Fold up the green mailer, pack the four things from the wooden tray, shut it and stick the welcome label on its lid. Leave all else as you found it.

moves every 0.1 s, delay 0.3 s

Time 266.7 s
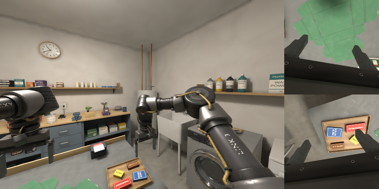C504 R504592377500600500413500450110e554515339 L395575332500600500413500450110e415516271 E470504

hold
E507510
E524535
E548569
E571602
E586623
E588626
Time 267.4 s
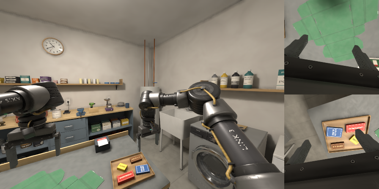C508 R511590376500600500411500454110e559513336 L400573336500600500411500454110e417514275 E472508

E577610
E554577
hold
hold
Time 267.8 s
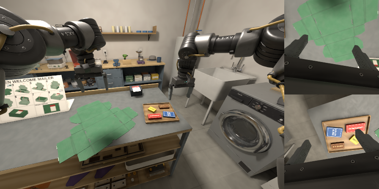C536 R560578365500600500401500486110e592501311 L442561363500600500401500486110e438503300 E492535

hold
hold
hold
hold
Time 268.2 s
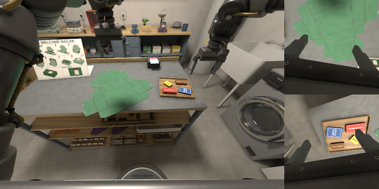C547 R579574357500600500400500500110e603496299 L462557372500600500400500500110e449498309 E500547

hold
R500498500 L500498500
R500494500e500494500 L500494500e500494500
R500488500e500488500 L500488500e499488500
R500481499e501481500 L500481499e498481501
R500476499e500477500 L500476499e501477500
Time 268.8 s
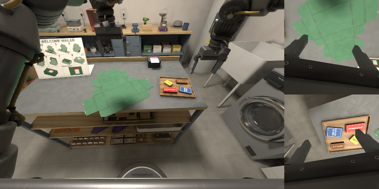C547 R579573357500600500400500500110e603496299 L462556372500600500400500500110e449498309 E500547

R500470500e498473499 L500470500e505474498
R500471500e498473499 L500471500e505475498
R500473500e499475499 L500473500e503476499
R500476500e500476500 L500476500e500476500
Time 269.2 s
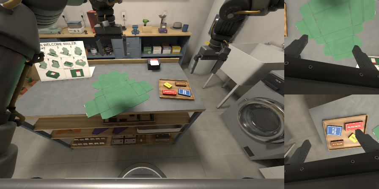C547 R579573357500600500400500500110e603497299 L462556372500600500400500500110e449499309 E500547

R499476500e500476500 L500476500e500476500
R499476500e500476500 L499476500e500476500
R500475500e500476500 L500475500e501476500
R500475500e500476500 L500475500e500476500
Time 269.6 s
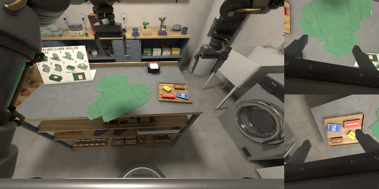C547 R579572357500600500400500500110e603497299 L462555372500600500400500500110e450499309 E500547

R500475500e500475500 L500475500e500476500
R500476499e500476500 L500476500e499476500
R500477499e500477500 L500477500e499477500
R500477500e501477500 L500478500e499477500
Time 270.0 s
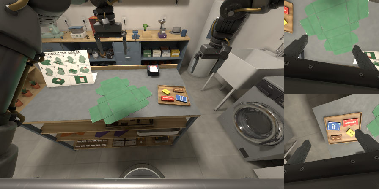C547 R579572357500600500400500500110e603497299 L462555372500600500400500500110e451499309 E500547

R500477500e500477500 L500477500e499477501
R500476500e500476500 L499476500e500477501
R500477500e500476500 L499476500e500476500
R500477500e500477500 L500477500e498476500
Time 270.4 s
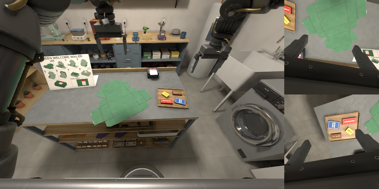C547 R579572357500600500400500500110e603497299 L462555372500600500400500500110e451498309 E500547

R500481500e502479501 L500481499e495477502
R500487499e502484501 L500487499e494483503
R499493500e502491501 L500494500e496491502
hold
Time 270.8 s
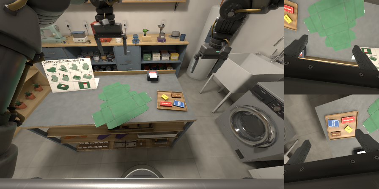C547 R579572357500600500400500500110e603497299 L462555372500600500400500500110e450499309 E500547

hold
hold
R500499499 L500498499
hold
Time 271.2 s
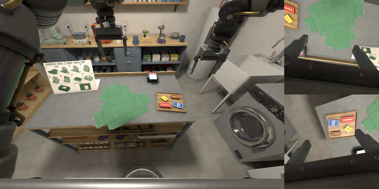C547 R579574357500600500400500500110e603497299 L462557372500600500400500500110e449498310 E500547

R500502499500497499482 L493504498499503501482
R500509499501490499500 L479516497498509504500e479494499
R499517498502481498463 L464530495496516506465e465492499
R497523496504473497500 L452541492495524507500e456494499
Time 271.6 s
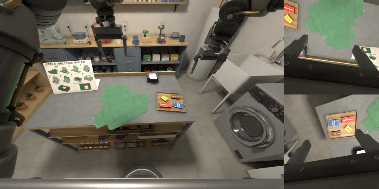C547 R579574357500600500400500500110e603497299 L462557372500600500400500500110e449498310 E500547

R495525495505468496460 L449546488495530507476
R494526495505466496500e513512501 L452547485496533506500
R494524495506466496471e514513502 L460544484498534504477e448506501
R493523495506466496500e516516502 L467542483500535503500e443511500
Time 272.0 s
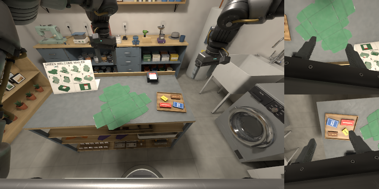C547 R579580356503600504403504474073e605498299 L448568369492600496403493523067e438496309 E500547

R491521495507467496477e516516501 L475537483503535501477e442515498
R489519494507467496500 L480533483505535500500e443516494
R488516493508467497477 L486529482507535498477e444517491
R486514492509468497500e514512497 L492525481509536497500e443520488
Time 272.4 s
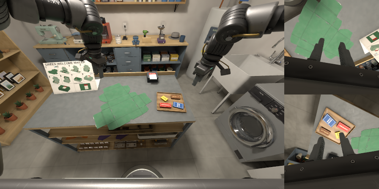C547 R576590354505599513425512435031e610503299 L434586363485599499424489563030e419498310 E500547

R486512492509469497500e516517499 L498519480512535497500e446518484
R485511492510469496500 L503514479514533497500e451514480
R486509493510471496500 L507509480515530496500e457510478
R487507493509475497500 L508504482514525496500
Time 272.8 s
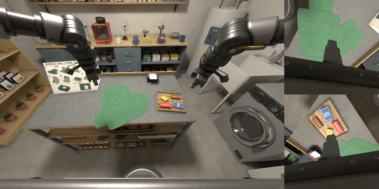C547 R572596352501597525459523412000e616507299 L429596357490598515460482590000e398504307 E500547

R490503494507483498500 L506500486511518497500
R495501497504491499500 L503499492506509498500
hold
hold
